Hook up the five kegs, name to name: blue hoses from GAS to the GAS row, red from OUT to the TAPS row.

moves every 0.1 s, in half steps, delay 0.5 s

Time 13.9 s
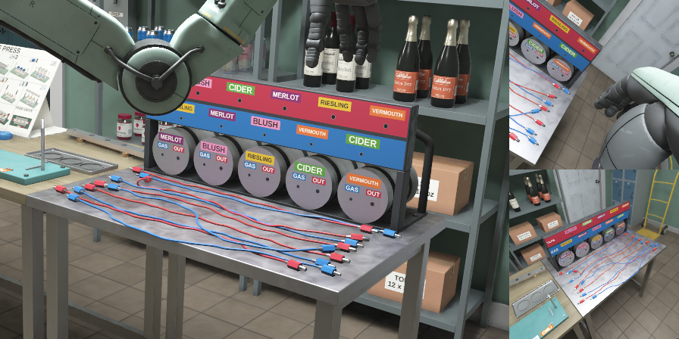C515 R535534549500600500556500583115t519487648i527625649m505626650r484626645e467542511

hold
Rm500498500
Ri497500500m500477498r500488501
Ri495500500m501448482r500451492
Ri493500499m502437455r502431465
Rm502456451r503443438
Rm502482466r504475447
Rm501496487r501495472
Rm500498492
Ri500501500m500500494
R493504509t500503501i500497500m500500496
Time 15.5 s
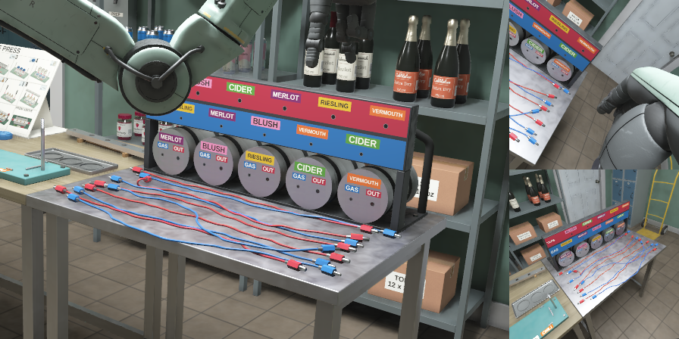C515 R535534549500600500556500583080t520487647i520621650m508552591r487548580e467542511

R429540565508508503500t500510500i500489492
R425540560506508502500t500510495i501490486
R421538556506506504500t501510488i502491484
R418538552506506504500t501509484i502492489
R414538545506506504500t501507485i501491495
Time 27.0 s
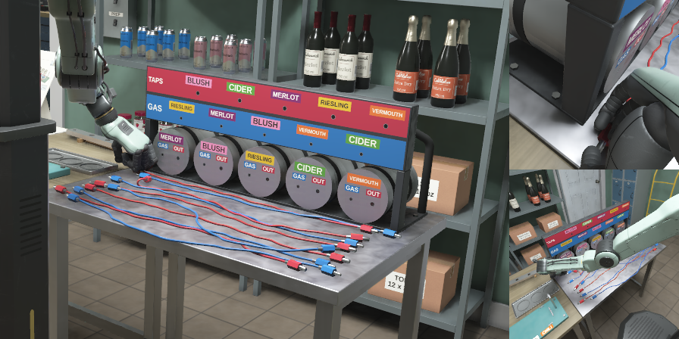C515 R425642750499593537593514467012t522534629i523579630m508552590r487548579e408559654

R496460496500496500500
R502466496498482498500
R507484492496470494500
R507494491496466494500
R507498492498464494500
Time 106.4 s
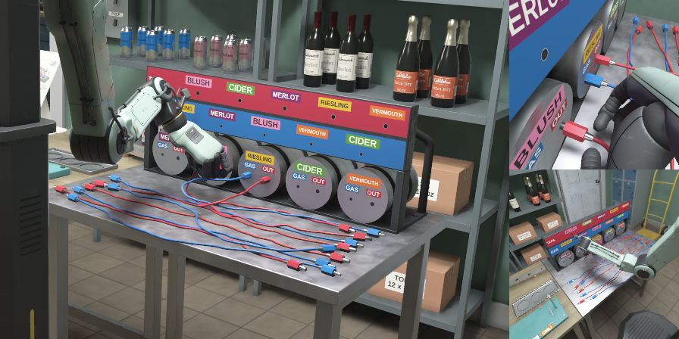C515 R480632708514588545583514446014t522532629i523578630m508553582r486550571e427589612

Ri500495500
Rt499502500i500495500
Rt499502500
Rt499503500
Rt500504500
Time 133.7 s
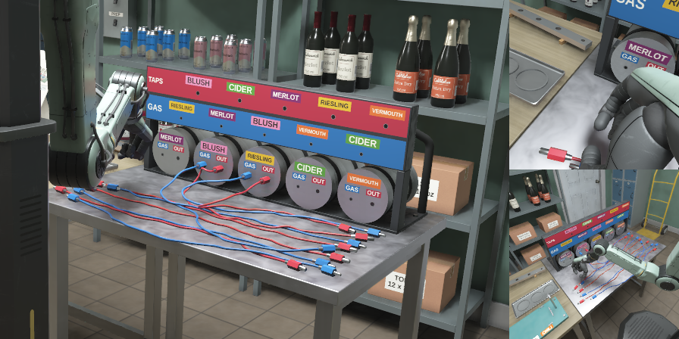C515 R419625703460591508543510590011t523535628i523578630m507552589r487548580e422595587

R500514500
hold
hold
R496504504500502496500
R493510508499504492500
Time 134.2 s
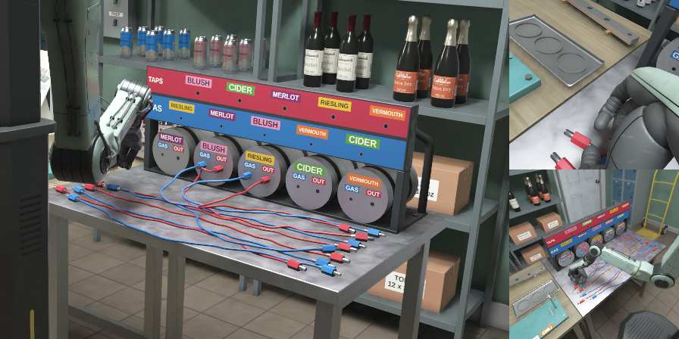C515 R412634703459591494517514598011t523535628i523578630m507552589r487548580e423595592

R489514511497504488500
R487520513497504486500
R491522509499502490500
R498524502
R500524500
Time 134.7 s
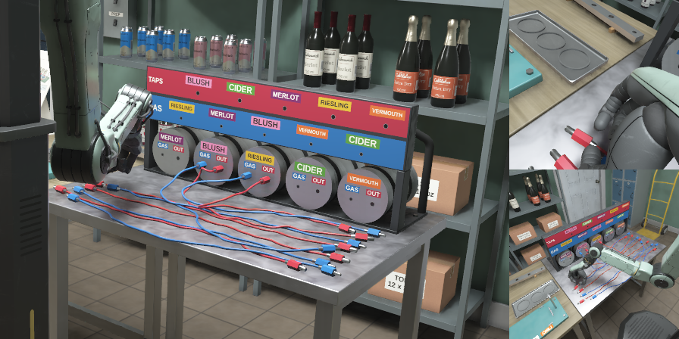C515 R412636704460592494516513598011t523535628i523578630m507552589r487548580e423595593

R500520500
R500512500
hold
Rt499499501
Rt499503500i500497500
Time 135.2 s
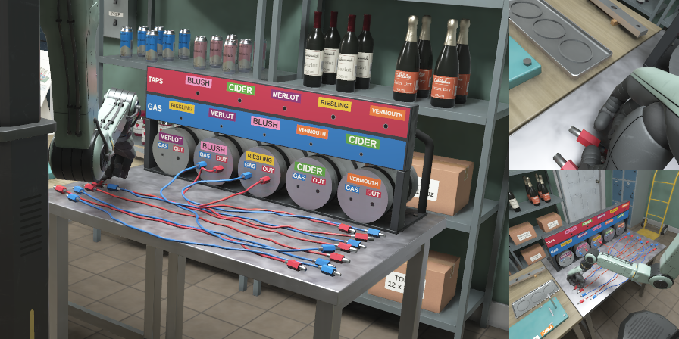C515 R410642706469595493519514597011t523535628i523578630m507552589r487548580e421594594

Rt499505501i500496501
Ri500496500
Ri501495500
Ri501495500
Rt500503499i501495500
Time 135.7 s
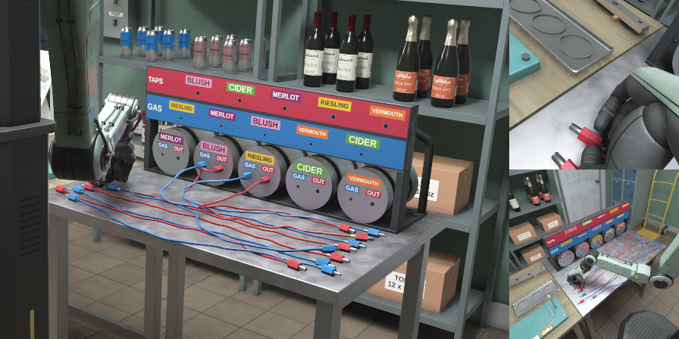C515 R410644706468595492519514597011t523535628i523578630m507552589r487548580e422594595

Rt500500499i499500500
Rt500504497i500495497m500500499r500500499
Rt501510495i502490494m501500496r500500496
Rt502515493i503486492
R500500498t501512495i502489494m500500496r500500496
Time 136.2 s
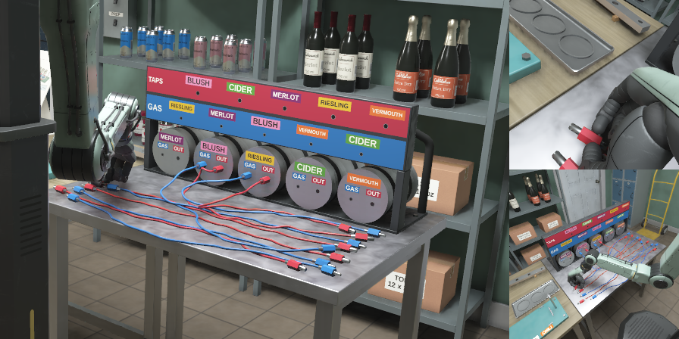C515 R410644706468595492519514597004t523538629i524571631m507552589r487548580e422594595

R500490498t502513495i502489495m500500496r500500497
R498480500t502514494i502488494m500500496r500500497
R500474500t502515493i503486493m500500496r500501497
R500480500t502515493m500500496r500501497
R500490500
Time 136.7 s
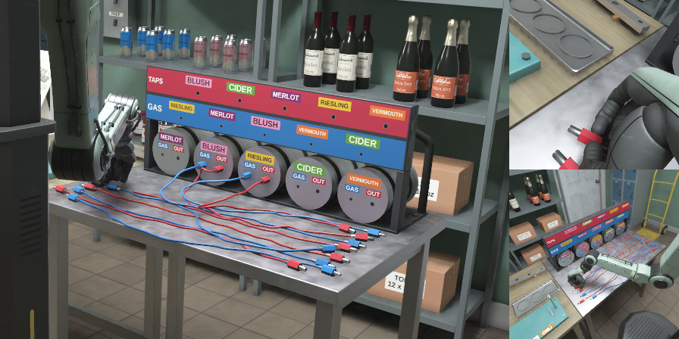C515 R410644706469595492519514597002t522539628i525569629m508553586r487548576e422594595

R500498500t502516492i498486492m500501497r500501497
hold
hold
Rt503516492m500501499r500502498
hold
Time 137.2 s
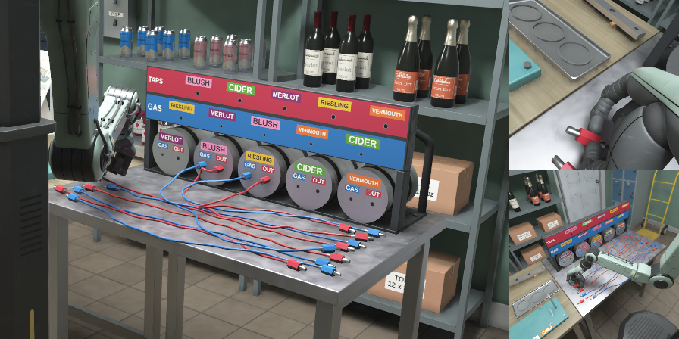C515 R410639706469595493519514597001t522540629i530568630m508553579r487549571e421594594

R500490500500502500500
R502472498500504500500
R506448498500508500500
R512424501498514500500
R519422508498522500500
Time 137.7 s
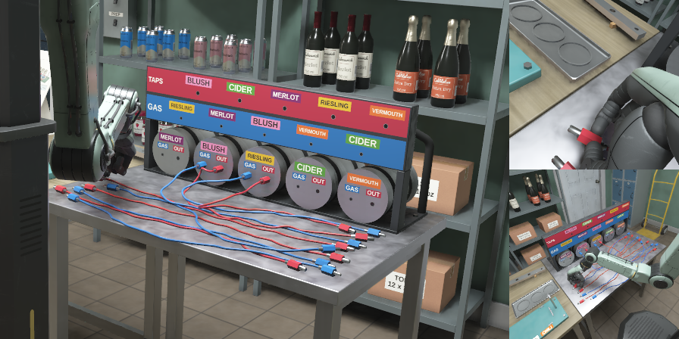C515 R410639706469595493519514597002t522540629i524569631m508554576r487551568e421594594

R527440514498532500500
R531460516500536500500
R532474521500536500500
R532484521500538502500
R534488521500538502500
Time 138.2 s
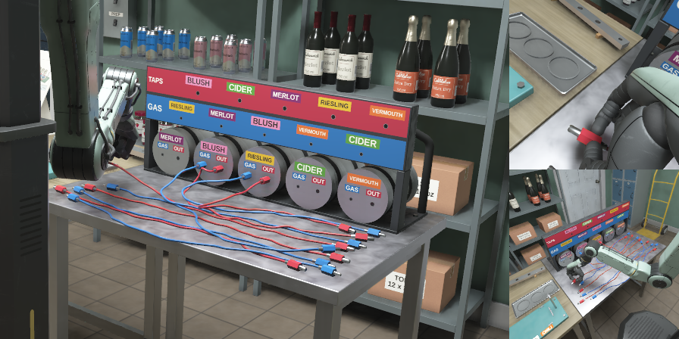C515 R412626706468595496528514595002t522540629i525569631m508554576r487552567e421594596

R534490521500536500500
R534494521500536500500
R537498519502538500500
R537502519502538500500
R537508519502536500500
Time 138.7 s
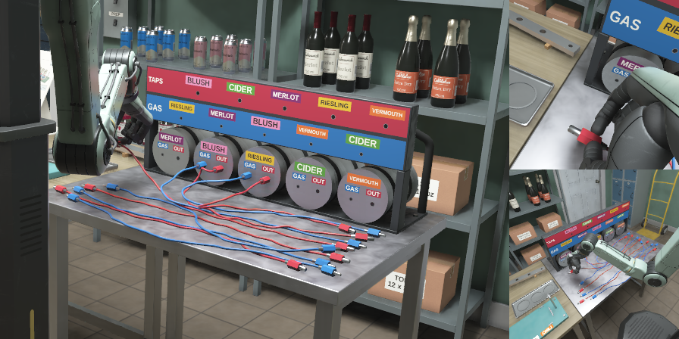C515 R421617712467594507559515579002t522540629i525569631m508554576r487552567e422593601

R538514521502536500500
R538518521500538500500
R537520517500538500500
R531518514502538498500
R527514508502538498500
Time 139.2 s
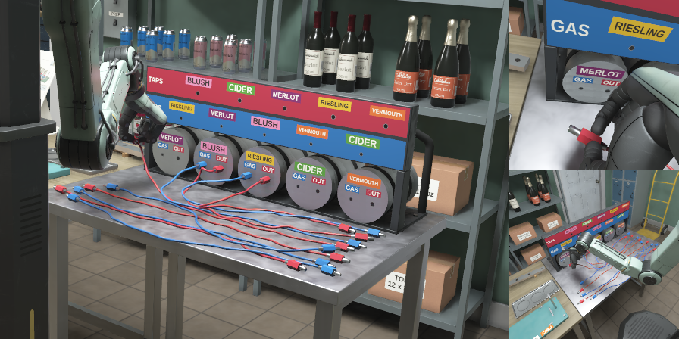C515 R431616718471594519583515554002t522540629i525569631m508554576r487552567e422591606

R522510506502536500500
R518508501502536500500
R514508499500538498500
R510504497500538500500
R504502494500536500500
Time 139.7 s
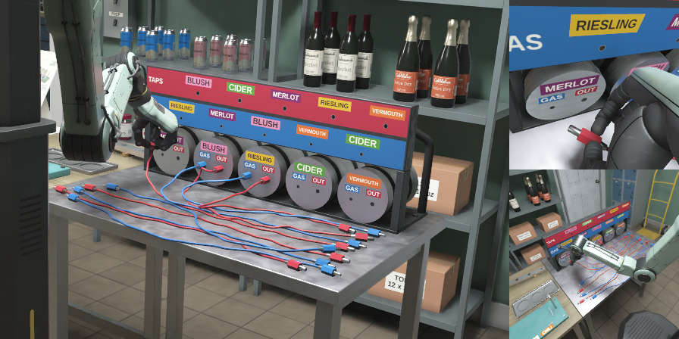C515 R441621723479593529597515521002t522540629i525569631m508554576r487552567e422589613

R503500492500536500500
R503500492500538500500
R501506492500538498500
R502518500500536498500
R507536509502532498500
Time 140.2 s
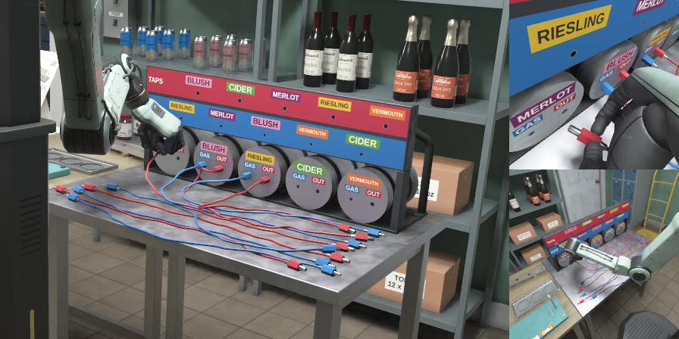C515 R446623723491593536598515486002t522540629i525569631m508554576r487552567e421587619

R511544513502528496500t503515493i503485491
R509542513502520496500
R505526508502512498500
R502510504
hold
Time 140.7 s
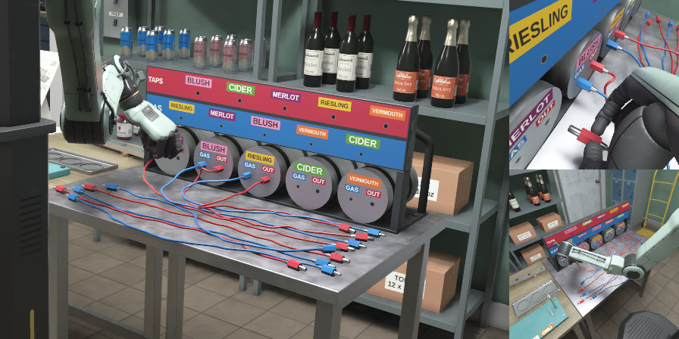C515 R447626722505592538587515452002t522540629i525569631m508554576r487552567e419583626

hold
R504496502500496502500
R506494504498492502500
R506492506498488502500
R505492508498488502500
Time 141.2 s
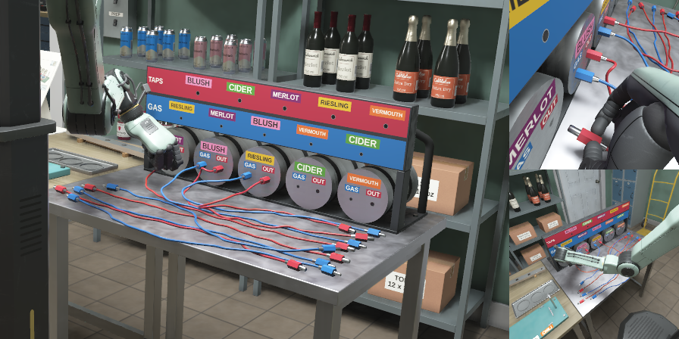C515 R449634725513592538580514441002t523540629i525568631m508554576r487552567e418580632

R508494507498490502500
R507494509498490502500
R507496511
R507498513
R507498511
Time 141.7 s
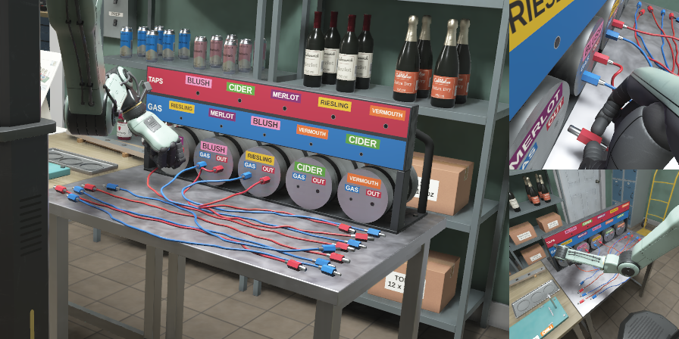C515 R450633726509592538583514447002t523540629i525568631m508554576r487552567e419580632

R507498511
hold
hold
R502498502
hold
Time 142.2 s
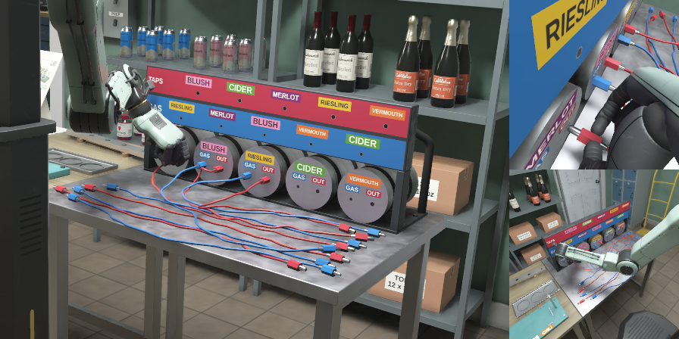C515 R452632729506593537586514451002t523540629i525568631m508554576r487552567e420579633

hold
R502498502500502500500
R502496502502506498500
R502494504504508498500
R502494504504506498500
R504492506504506498500
R505492508504506496500
R509492513504504496500
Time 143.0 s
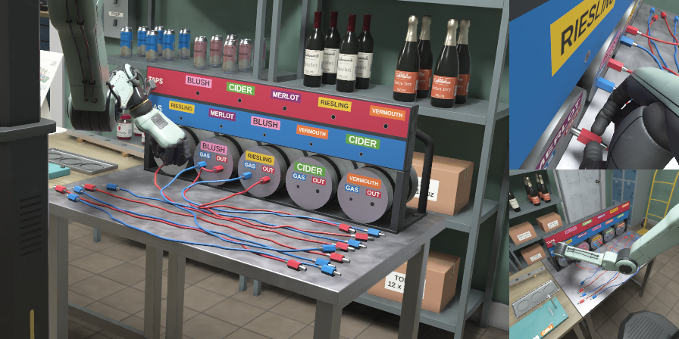C515 R453632730506593537586514451002t522540629i524568631m508554576r487552567e420578635

R509494513504502496500t505515493i504484490
R507494509504500498500
hold
hold
R502496504t503508496i502492495
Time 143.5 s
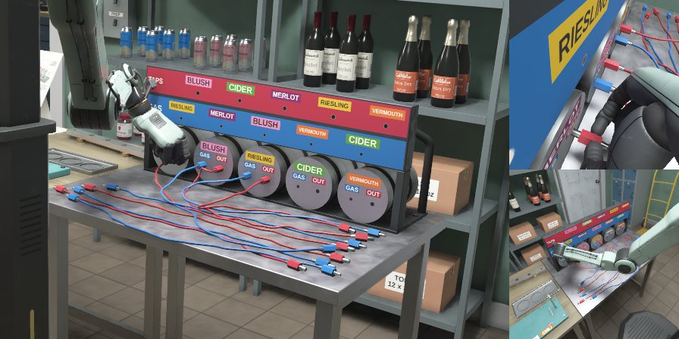C515 R453631731510591539583514446002t521540629i524569631m508554576r487552567e420577636

R500498500t500501500i500499500
R500500500t500499500i500501500
R500500498t500499500
R495502492504500498500t500499500i500501500
R487506485504502496500t500498500i500502500
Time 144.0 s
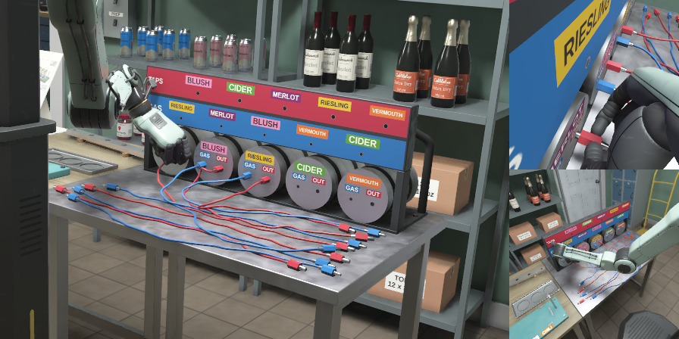C515 R454631731511591540583514446002t521540629i524568631m508554576r487552567e420577636

R483506481504502496500t500495500i499505500m500500501r500500501
R483504483506500496500t501493500i499509499m500499506r500498505
R491504489t501496499m500500507r500499506
Rt501500500i500503500m500500507r500499506
Rt500502500m500499506r500499506
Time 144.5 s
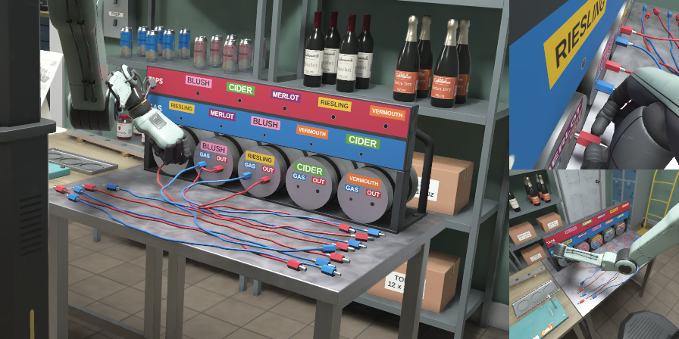C515 R453631731512590542583515446004t521539629i524570631m508554576r487552567e420578634

Rt500501500i500498500m500498506r500498507
Rt500504500i500495500
Rt500505500i500495500r500499502
Ri501495500
Ri501494500
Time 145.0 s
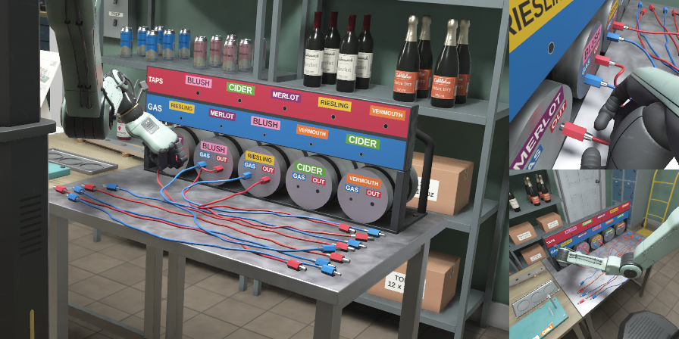C515 R450632727514588545583514446014t522533629i523579631m508554583r487551573e418581629

Rt500502500
hold
Rt500503500
Rt500504500
Rt500500499i500499499
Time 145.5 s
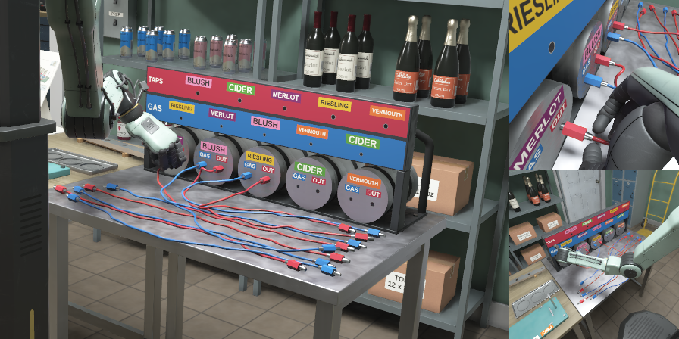C515 R450632727514588545583514446005t522538629i524573631m508552589r487548580e418581629

Rt500502498i500497498m500500499r500500499
R504498506t500501500i499500500m500501501r500500501
R507496513t500501500i500499500m500501500r500501500
R509494517t501503499i501497499m500500498r500500498
R511494519t500501500i500500501m499500500r500499500
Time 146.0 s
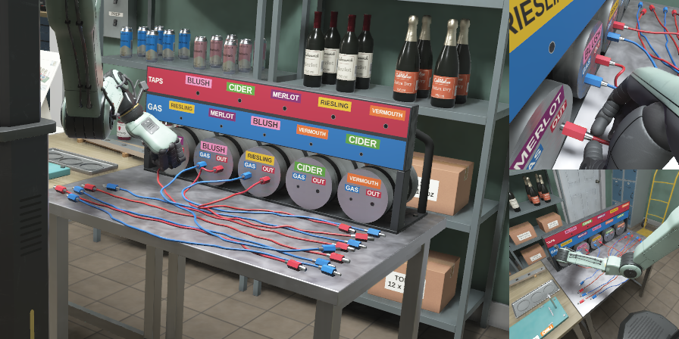C515 R450632727514588545583514446000t522542629i525568631m508552589r487548580e418581629

R514494527m500500501r500500501
R516494529r500500501
R518494531i500500501m500500501
R521492540
R524490546
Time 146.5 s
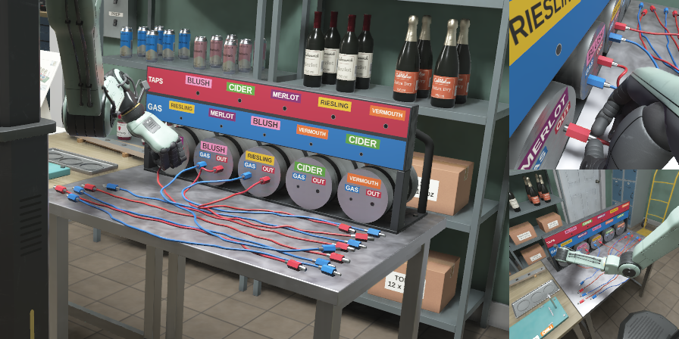C515 R451632728514588545583514446000t522544628i524568630m508553588r487549579e418580631

R530490549t500502499i500497499m500500499r500500499
R532490551t501505498i501495499m500499496r500500496
Rt501505498i501494499m500500497
R527486542t501501499i500498500r500500499
R522488532504498500500t500494501i499504501m500500502r500500502
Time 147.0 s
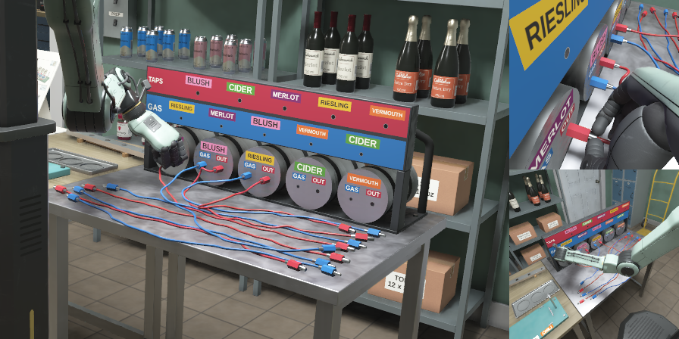C515 R451631730514589544583514445000t522544628i524569630m508552590r487548580e419579634

R516488523t501490501i499508502m500500503r500500503
R509490513t501489501i499509502r500500503
R502496502t501494501i499507503
R490506479t500498500i500502500
R485498483
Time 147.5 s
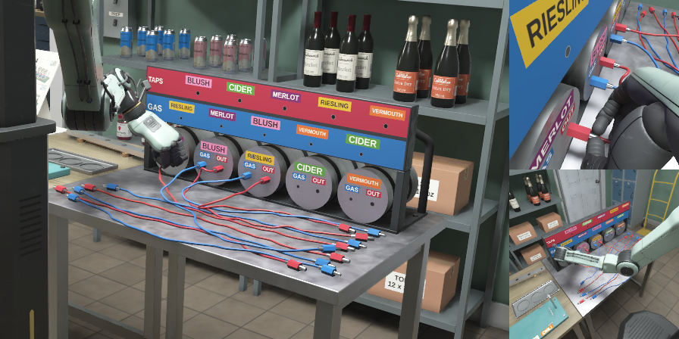C515 R451632730515589544582514445000t522546628i525569629m508552587r487548576e419578634

R491498493500498500500i500499500
hold
hold
R502500500
R502498498
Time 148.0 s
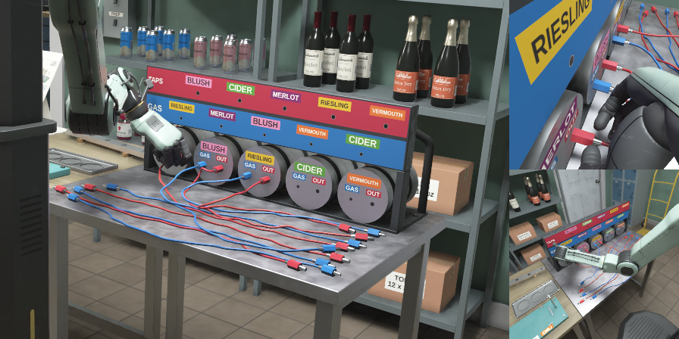C515 R453631730514588545582515445011t523535629i523579631m508552589r487548580e419580632

R500490494t500499500i500501500
R497478488
R490466475500498500500
R481456458498494498500
R472458446496484498500
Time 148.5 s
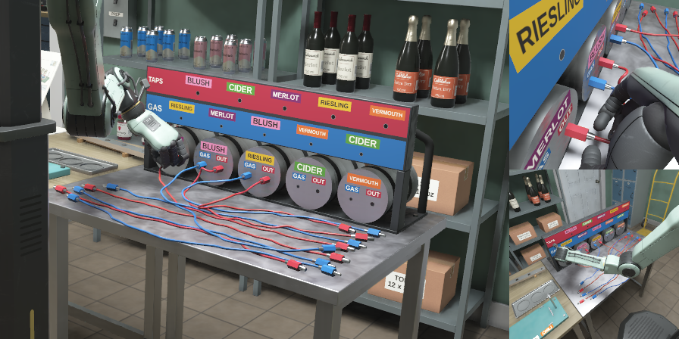C515 R451631729514588545583515446011t522535628i524578631m508552589r487548580e418580631

R467466439496472498500
R470484447494466498500
R478500468494464498500
R485510483496462498500
R487512487496462498500
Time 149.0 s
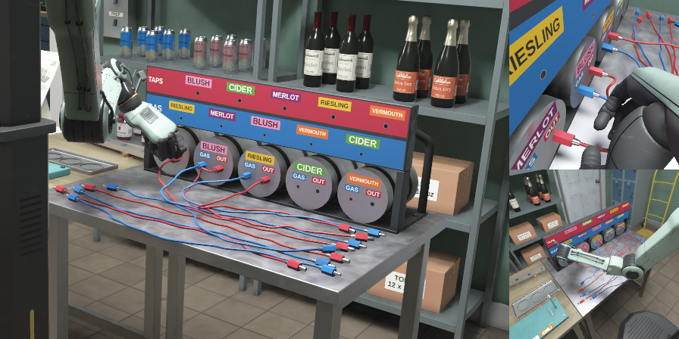C515 R449623723513588545584514448012t522534628i524579631m508552589r487548580e418583625

R487510485496464498500
R485508483496464498500
R485508483496462498500
R485508485496462498500
R485508485496464498500
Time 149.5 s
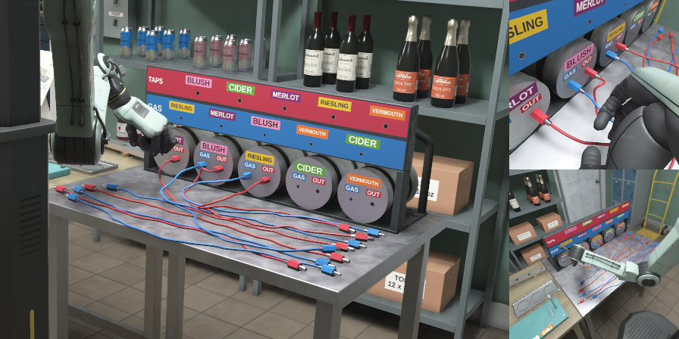C515 R441620712501590544597510476012t522534628i524579631m508552589r487548580e417591608

R485506483498464498500
R483504483498464498500
R483504483498464498500
R483504485498462498500
R485506485498462498500
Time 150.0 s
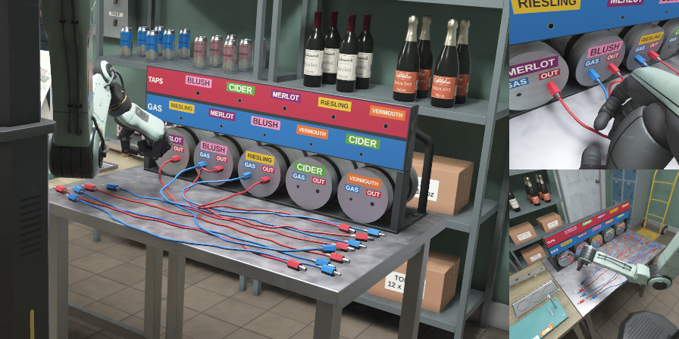C515 R437622707488592538599508512012t522534628i524579631m508552589r487548580e419594596

R485506485498464496500
R485504487498464496500
R483504487500464496500
R483504489500464496500
R485504487500462494500
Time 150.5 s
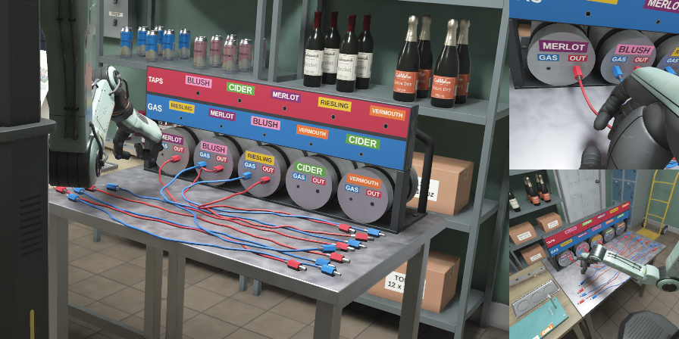C515 R432624702479593529589506546012t522534628i524579631m508552589r487548580e420595586

R485504489500462494500
R487512491502464496500
R487528491502466498500
R491540491500472498500
R494544496500482498500
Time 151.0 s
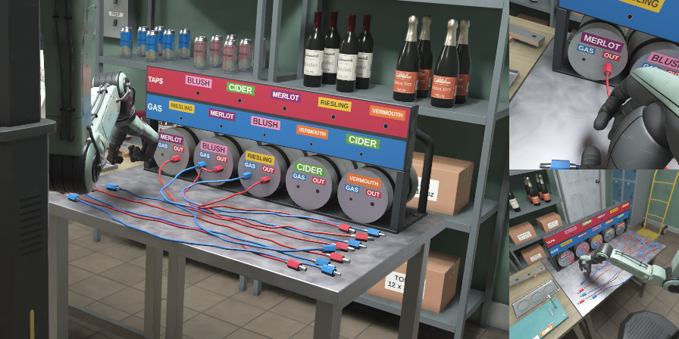C515 R427625698474595520567503574012t522534628i524579631m508552589r487548580e421596579

R498534500502490500500
hold
hold
hold
hold
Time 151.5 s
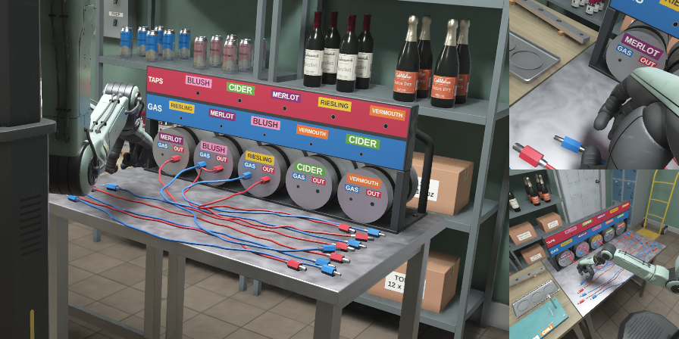C515 R423631695473596511539500592012t522534628i524579631m508552589r487548580e420596576

R495508510498504500500
R490518519498508500500
R490526521500508500500
R493530515500506500500
R495528508
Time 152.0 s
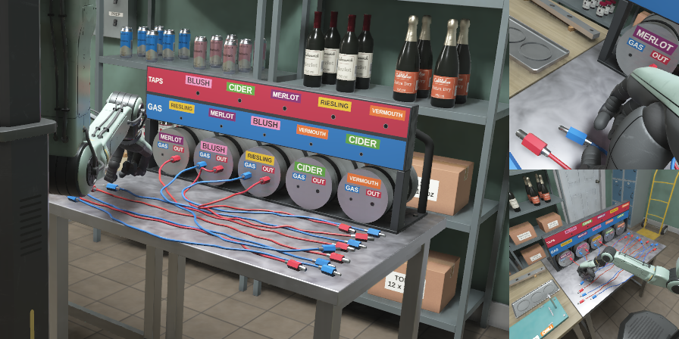C515 R423635695472595511535499594012t522534628i524579631m508552589r487548580e420596575

R500522500
R500512498
hold
R500500500
Rt500501500i500498500
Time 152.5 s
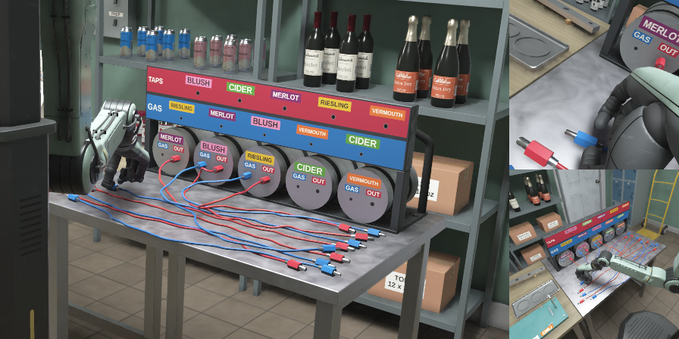C515 R421642699473596511540501591012t522534628i524579631m508552589r487548580e421596578

Rt500505500i500495500
Ri500495500
Ri501495500
Ri501495500
Rt500501500i501495500
Rt500497500i500499499
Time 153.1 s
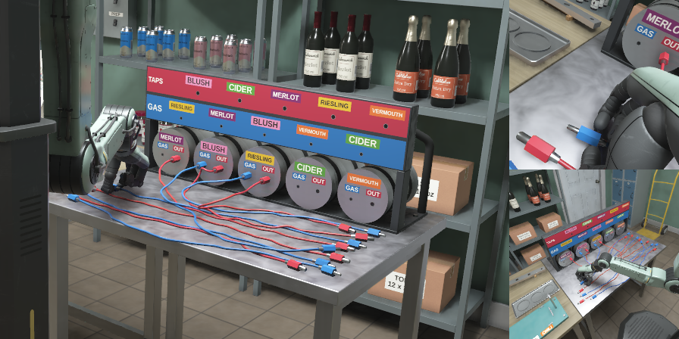C515 R421644699473596512540500591012t522534628i524578631m508552589r487548580e420596577

Rt500503499i500495498m500500499r500500499
R500500500m500500497r500500497
R500490500
R500480500m500500497r500501497
R500476500t501504498i501496498
